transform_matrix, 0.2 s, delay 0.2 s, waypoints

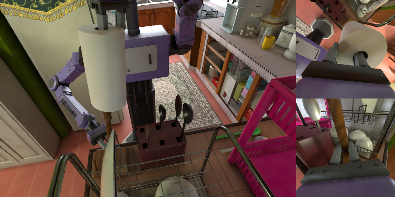R 476 -186 145, 81 57 -9, 58 -79 18, 22. L 391 -86 591, 10 -13 -99, 59 -79 17, 47. Camera 889 -54 772, -74 8 -67, 17 98 -6
right matrix: -0.029 0.582 0.813 0.476 0.202 -0.793 0.575 -0.186 0.979 0.181 -0.095 0.145; gripper: 0.022
left matrix: 0.805 0.585 0.102 0.391 0.594 -0.793 -0.133 -0.086 0.003 0.168 -0.986 0.591; gripper: 0.047

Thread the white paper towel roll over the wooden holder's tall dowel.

right matrix: -0.031 0.582 0.813 0.476 0.201 -0.793 0.576 -0.185 0.979 0.181 -0.092 0.147; gripper: 0.018
left matrix: 0.801 0.587 0.118 0.397 0.599 -0.789 -0.135 -0.093 0.014 0.179 -0.984 0.592; gripper: 0.043
